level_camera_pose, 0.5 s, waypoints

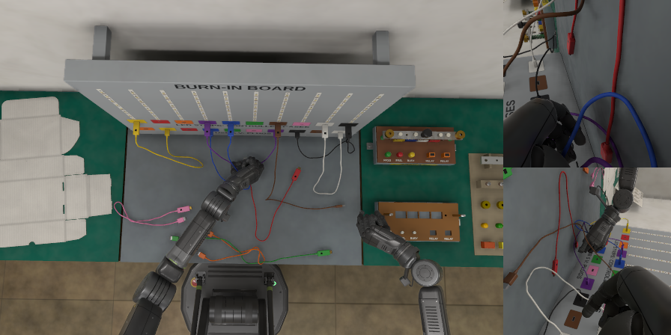R 363 1112 1, 1 59 81, -100 0 1, 16, tips 15 25 124, 15 69 125, 6 43 74, -10 40 66, -21 39 59. L -10 1250 186, -8 59 81, -99 0 -10, 16, tips 17 -25 106, 17 -69 108, 6 -43 74, -10 -40 66, -21 -39 60. Base. Camera 1275, 1 99 13, 100 -1 0
R591778250501559581400500501016t500500500i500500500m500500500r500500500l500500500 L497813297492559581401500490016t500500500i500500500m500500500r500500500l500500500 B500500500

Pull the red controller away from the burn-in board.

Rl500500499 L497818296490559580401500488008t500495500i500508500l500500501
